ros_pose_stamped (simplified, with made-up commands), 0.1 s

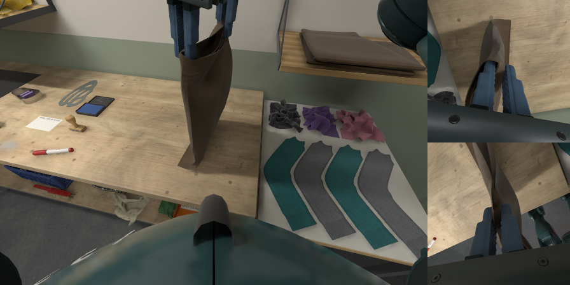R 542 -23 1061, 6 8 -100, -52 -85 -9, 8. L 419 48 1064, 6 9 -99, 53 84 11, 11. Base. Head 0 49. Camera 108 0 1183, 66 0 -75, 0 -100 0
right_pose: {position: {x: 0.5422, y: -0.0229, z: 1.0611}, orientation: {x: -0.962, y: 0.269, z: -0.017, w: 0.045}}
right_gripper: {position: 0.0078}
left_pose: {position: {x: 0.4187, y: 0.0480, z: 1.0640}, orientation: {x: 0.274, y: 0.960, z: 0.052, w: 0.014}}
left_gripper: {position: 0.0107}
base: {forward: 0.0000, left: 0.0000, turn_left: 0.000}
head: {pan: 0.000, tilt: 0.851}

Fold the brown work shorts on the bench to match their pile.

right_pose: {position: {x: 0.5385, y: -0.0283, z: 1.0921}, orientation: {x: -0.951, y: 0.302, z: -0.023, w: 0.058}}
right_gripper: {position: 0.0056}
left_pose: {position: {x: 0.4198, y: 0.0519, z: 1.0948}, orientation: {x: 0.308, y: 0.949, z: 0.066, w: 0.016}}
left_gripper: {position: 0.0055}
head: {pan: 0.002, tilt: 0.851}
